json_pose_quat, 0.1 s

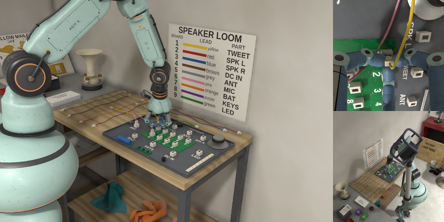R 463 -84 28, 16 17 -97, 87 -48 6, 5, tips 0 -13 132, 11 8 133, -4 3 128. Base. Camera -412 -900 603, 69 61 -39, 67 -74 2
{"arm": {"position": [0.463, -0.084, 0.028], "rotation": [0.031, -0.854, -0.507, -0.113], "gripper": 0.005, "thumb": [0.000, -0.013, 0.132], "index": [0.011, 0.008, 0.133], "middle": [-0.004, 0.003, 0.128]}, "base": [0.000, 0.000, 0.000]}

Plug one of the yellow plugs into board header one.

{"arm": {"position": [0.463, -0.084, 0.027], "gripper": 0.000, "thumb": [0.000, -0.006, 0.128], "index": [-0.001, 0.000, 0.125], "middle": [-0.001, 0.000, 0.126]}}
